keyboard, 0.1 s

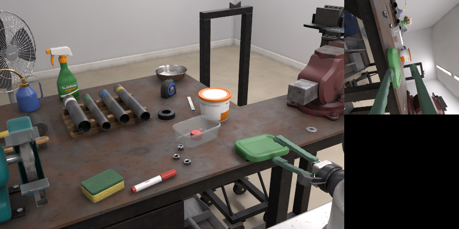R 281 548 861, -46 8 88, -3 -100 8, 50. Camera 593, -2 44 90, 100 4 0

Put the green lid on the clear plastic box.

> d2 f12 i1 j2
